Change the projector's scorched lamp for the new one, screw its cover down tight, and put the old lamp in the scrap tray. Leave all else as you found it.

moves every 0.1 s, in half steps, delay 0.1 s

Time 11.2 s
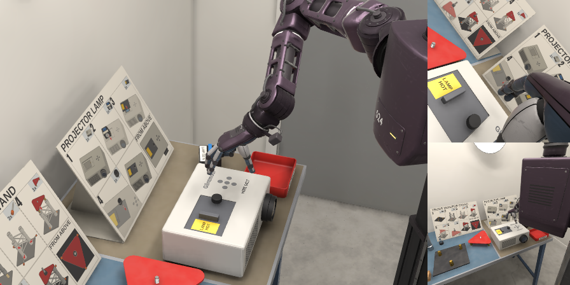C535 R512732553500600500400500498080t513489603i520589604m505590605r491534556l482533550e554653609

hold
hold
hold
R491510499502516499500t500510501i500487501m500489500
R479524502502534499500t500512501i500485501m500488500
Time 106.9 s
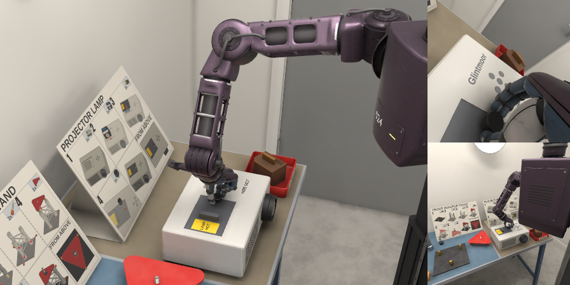C535 R504754554500600500549500587024t513521604i520558605m505557605r492533556l483533550e513655563

R502498499501516502500t500498500i500497500
R502500499500536500500i500497500m500501500
R501500497500558500500t501510498m500497499
R503500497500582500500t502524492i499491497m500489495r500500498l500500498
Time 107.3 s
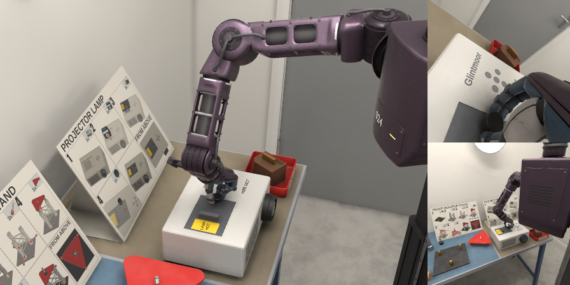C535 R504754554500600500560500580023t513520604i520556605m505556605r492533556l483533550e513656564

R504498498500600500500t504534485i498485494m500483492
R504498498500608500500t504533485i498484494m499483492r500500497l500500498
R504498498500610500500t505535482i497483493m499481491l500500498
R504498498498610501500r500500498
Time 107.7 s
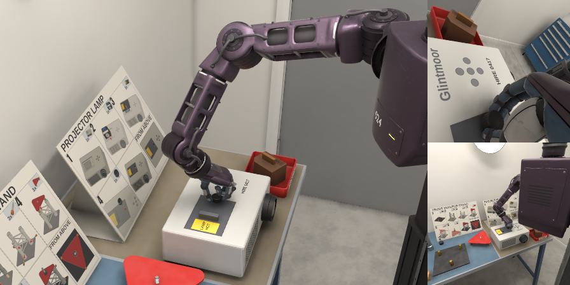C535 R504754554500600501597500523017t513524604i520554604m505554605r492533554l482533548e517660570

R504498498499610503500t504532485i497485494m499484492r500500498l501500498
R504498500501608502500t504527488i498488496m496486493r500500498e538496560
R504498498500610500500t504523492i499491498m497488495r500500498l500500498
R503498497500610500500t504519493i499492498m499490496r500500498
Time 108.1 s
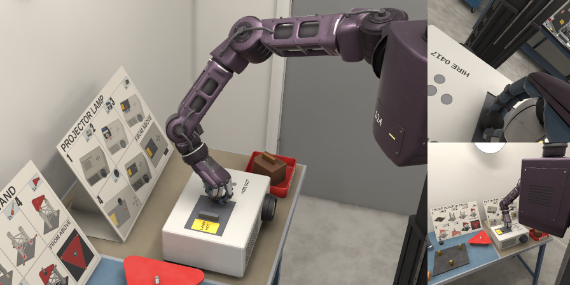C535 R504754554500600501577501436017t512524604i520554604m505554605r492533551l483533546e526661585

R503498497498610501500t503517495i499492498m500491497r500500498l500500498
R504498498499608503500t502515496i499494498m500492497r500501498l500501499
R504498498501608502500t502514496l500501499
R503500497500610500500t502513496
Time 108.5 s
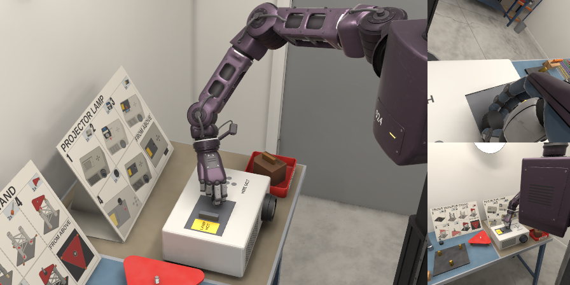C535 R504754554500600501506501400018t513524604i520555605m505555605r492534548l482534544e538658597

R503500497498610501500m499492497r499501499l500501499
R503498497499610503500t503517495i498492498m499491497
R501498497501610502500t503521493i498491497m499489496
R501498497500610500500t503522492i498490497m500489495r500501499
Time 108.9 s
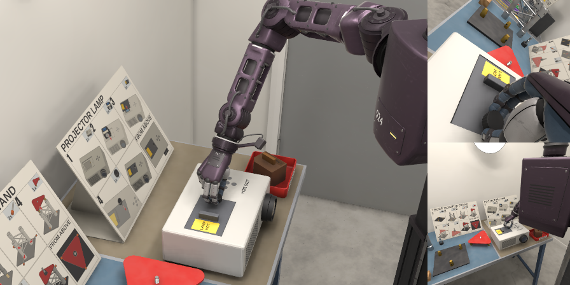C535 R504754554500600500438500421018t513523604i520555605m505554605r491535547l482535543e543656602

R501498497500608500500
R501500497501610502500r500501500
R501498497501606502500
R501498497502586499500t502520493r500501500
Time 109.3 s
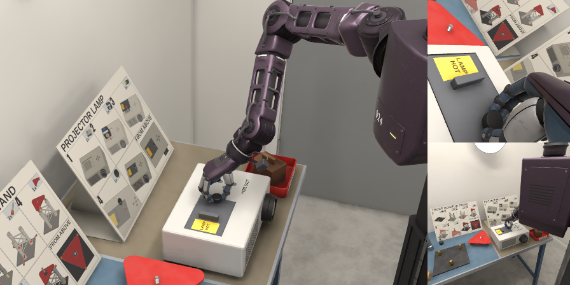C535 R504754554500600500400500492018t514524604i520555605m505554605r492535547l482535543e543661600

R501500497502566499500e475524471
R501498497501536502500t501518494i499491497m499490496
R501498497
Rt501517494m500491496
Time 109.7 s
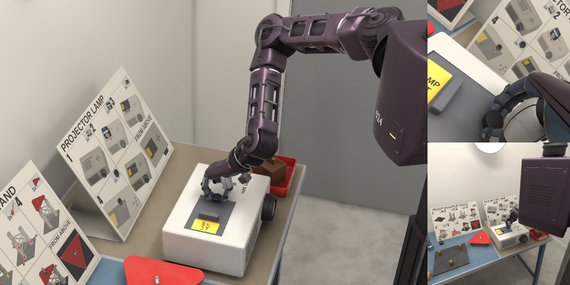C535 R505754554500600500409500541018t514524604i520555605m505554605r492536547l482535543e539667595

hold
Rt501513496i499494498m500493497
R501498497500496500500t500505499i499498499m500498499
R501498497500490500500t500499500i500501500m499501500
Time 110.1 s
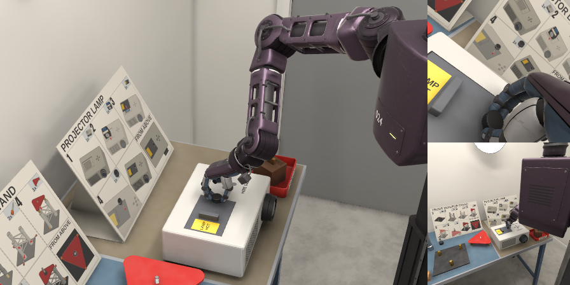C535 R505754554500600500408500540019t514523604i520555605m505555605r492536547l482535543e539667595

R501498497500472500500t500497500i500503500m499503500
R499498498500448500500t500496500i500504500m500504500
R499500498500420500500
R502500499500400500500i500501500m500502500e523462529
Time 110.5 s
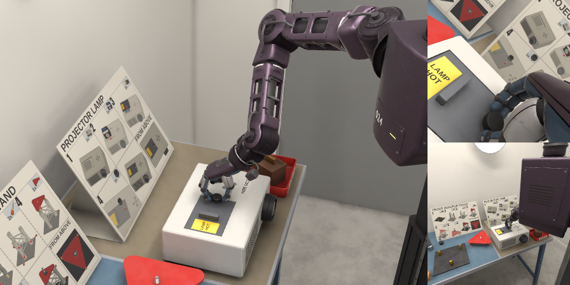C535 R504754554500600500401500513026t514520604i520559605m504558605r492536547l482535543e541664598

R502498499500390500500t500498500m500501500r500500501l500499501
R502498499500388500500t499499500i500501500m500501500r500500503l500498505
R502500499500386500500m501501500r500499503l500499504
R499500498500386500500r500498505
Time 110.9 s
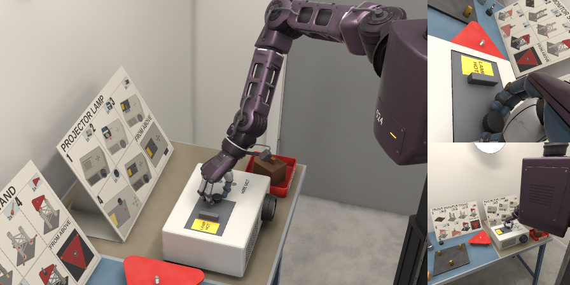C535 R505754554500600500422500438029t513518604i520560605m504560605r492536549l482533545e544657602

R499498498502388499500r500499503l500500501
R501498497502388499500r500500503l500500501
R501498497501388497500r500500502l500500501
R501498497501390497500l501500501
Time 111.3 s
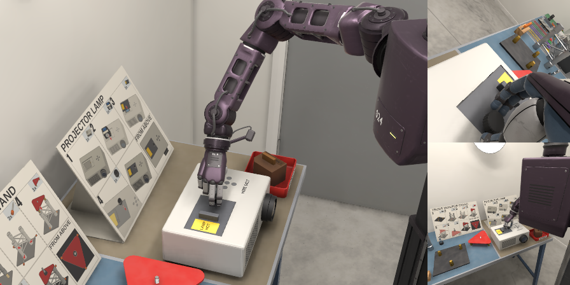C535 R505754554499600501504501400029t513518604i520561605m505560605r492535553l481533548e536657596

R501498497499388498500r500500501l501500501
R501500497499388498500r500500501l500500501
R500500496502388499500l500500501
R500498496502388499500r500499501l500500501
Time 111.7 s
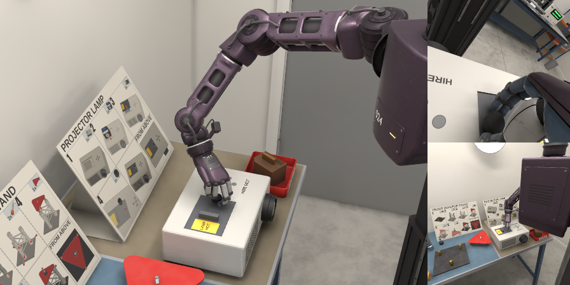C535 R504754555499600500577500436029t513518604i520561605m505560605r492535555l482533549e525661583

R502498495502388499500
R503500497502388499500
R503500497502388499500
R502498495500386500500
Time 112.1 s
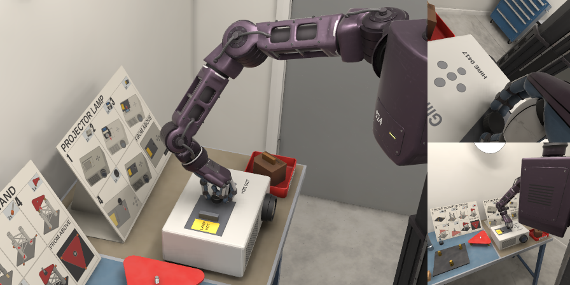C535 R504754555500600500600500502029t513518604i520561605m505560605r492534555l482533549e519661574

R502500495500386500500
R503500497500392500500
R503498497500412500500e482480473
R503498497500436500500
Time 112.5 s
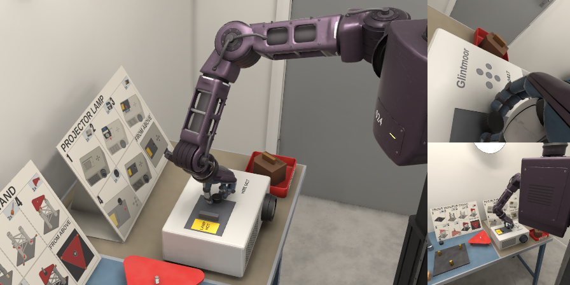C535 R505754554500600500567500574029t513518604i520561605m505560605r492534555l482533549e515658566

R501498497500464500500
hold
hold
hold
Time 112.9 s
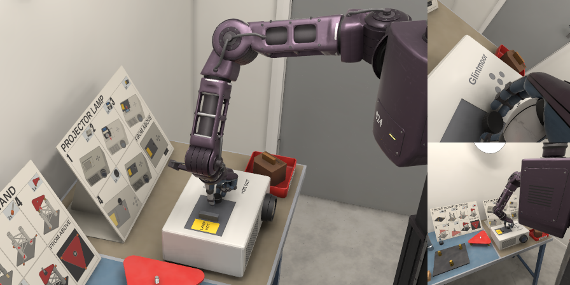C535 R504754554500600500548500588029t513518604i520561605m505560605r492534555l482533549e513655563

hold
Rt500504500i500496500m500495500l500499501
R504500498503502501500
R504500498503508501500t500504500m500495500
R502500499500516500500t500504500i500497500m500497500
R502500499500536500500t499500500i500501500m500499500
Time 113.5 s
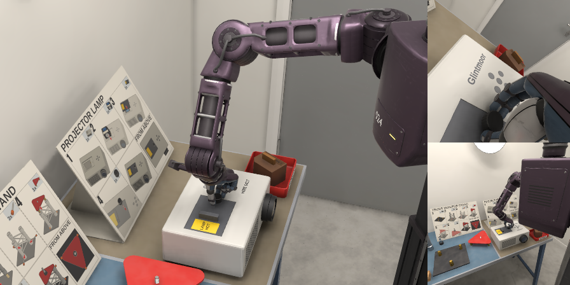C535 R505754554500600501550499586022t513521604i520557605m505556605r492534555l482532550e513656563

R502498499500558500500t502517495i499493498m500492496r500500499l501501499
R502498499500582500500t505532486i498485495m499484492r500500497l501500498
R502500499501600502500t507538480i497482493m499481490l501500498
R503498501501610502500t507535482i497483494m499483492l501500498
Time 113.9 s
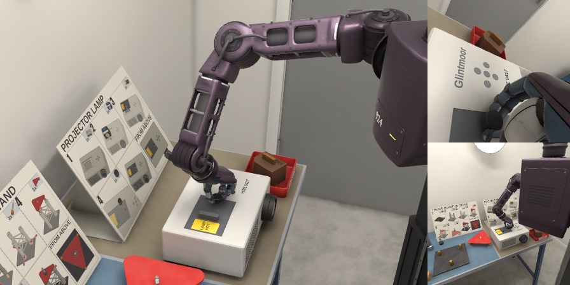C535 R504754554500600501586500552017t511524604i521555604m505554604r492534554l482533549e516660568

R503498501498612501500t506534483r500500498l501500498
R503498501498612501500t506531485i498484495m500484493r500500498l500500498
R505498502501610502500t505527488i498486496m502488495r500500498l500500498
R505498502501610502500t505523491i498489496m502490496r500500498l500500498e538496560
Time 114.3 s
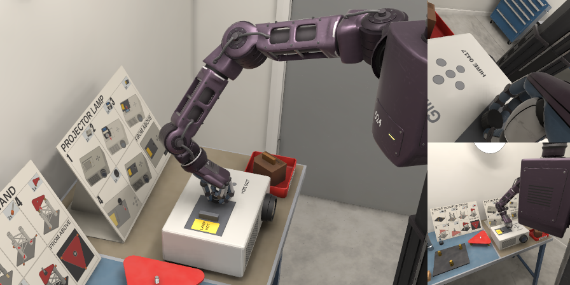C535 R504754554500600500596500472016t512525604i520555605m504552604r492533551l483533546e522662578

R505500502500612500500t504518494i498491498m500492497r500500498
R505500502500612500500t504514496i498494498m500494498r500500498l500500498
R507500501500612500500t504512497i499495499m500495498r500501498
R506500500501610502500t504510498i499496499m501497499l500501499
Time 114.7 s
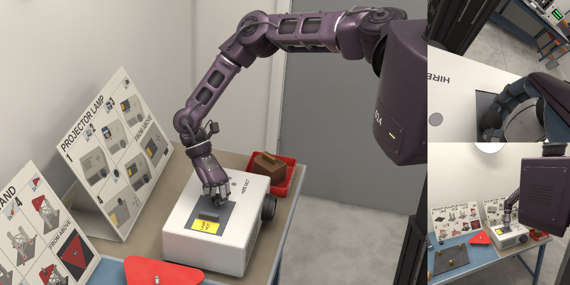C535 R504754554500600500545500411018t511524604i520555605m505553605r492533549l482533544e532660592

R506500500501610502500
R506500500498610501500t504513496i499494498m500495498r499501499
R506500498498612501500t504515496i499493498l500501499
R507498497500610500500t504515495m500494498
